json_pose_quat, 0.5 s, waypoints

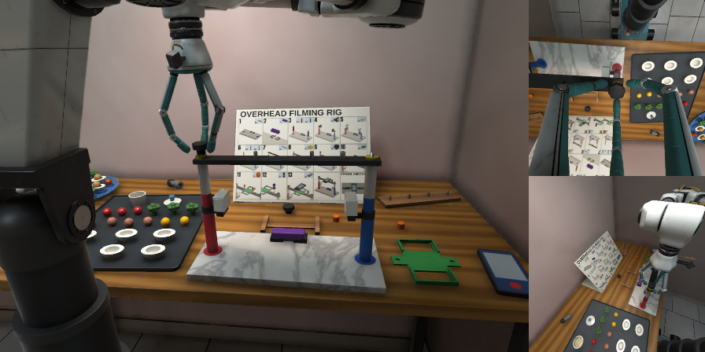R 302 -132 1071, 0 0 -100, 47 88 0, 41, tips 0 -27 200, 23 14 199, -23 13 199. Base. Camera -346 -366 1253, 92 15 -35, 14 -99 -5
{"arm": {"position": [0.302, -0.132, 1.071], "rotation": [0.001, 0.243, 0.970, -0.001], "gripper": 0.041, "thumb": [0.000, -0.027, 0.200], "index": [0.023, 0.014, 0.199], "middle": [-0.023, 0.013, 0.199]}, "base": [0.000, 0.000, 0.000]}

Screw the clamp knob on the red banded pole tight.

{"arm": {"rotation": [0.000, 0.246, 0.969, 0.000], "gripper": 0.031, "thumb": [0.000, -0.021, 0.200], "index": [0.019, 0.012, 0.199], "middle": [-0.019, 0.011, 0.199]}}
